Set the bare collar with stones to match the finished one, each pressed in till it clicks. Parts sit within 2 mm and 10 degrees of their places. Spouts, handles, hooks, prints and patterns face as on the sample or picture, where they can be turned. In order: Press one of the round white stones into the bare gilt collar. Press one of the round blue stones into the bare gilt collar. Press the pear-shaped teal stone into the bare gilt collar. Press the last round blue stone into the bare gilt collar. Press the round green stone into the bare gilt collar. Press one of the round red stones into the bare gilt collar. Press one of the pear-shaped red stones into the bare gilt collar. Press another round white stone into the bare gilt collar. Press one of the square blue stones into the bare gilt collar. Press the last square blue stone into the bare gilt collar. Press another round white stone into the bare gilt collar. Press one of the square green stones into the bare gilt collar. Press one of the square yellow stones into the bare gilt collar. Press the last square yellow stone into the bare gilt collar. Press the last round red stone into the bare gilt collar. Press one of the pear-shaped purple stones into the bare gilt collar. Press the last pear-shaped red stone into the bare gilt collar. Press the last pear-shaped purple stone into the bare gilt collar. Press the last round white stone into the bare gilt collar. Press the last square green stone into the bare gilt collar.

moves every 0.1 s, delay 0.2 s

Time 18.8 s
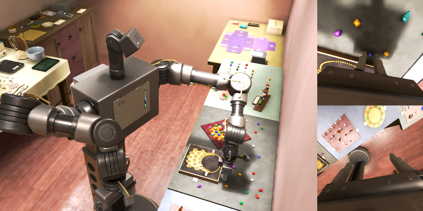C537 R469704386500600500435500424110e409623403 L584800497500600500473500404022e595692545

hold
L500500500500500500479
hold
hold
hold
hold
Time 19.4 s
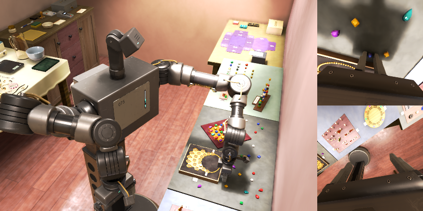C537 R469704386500600500435500424110e409623403 L584801497500600500473500404014e595693544

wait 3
L500492501
L499484501
L495476502500503500500
L487474506500507500500
L473473512500512500500
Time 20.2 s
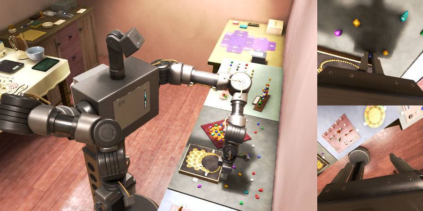C537 R470704386500600500435500424110e409623403 L584797497500600500473500404013e595691545

L461477517500515500500
L454485520501516500500e498487495
L454494519501516500500
L462504516501514501500
L473510511500511501500
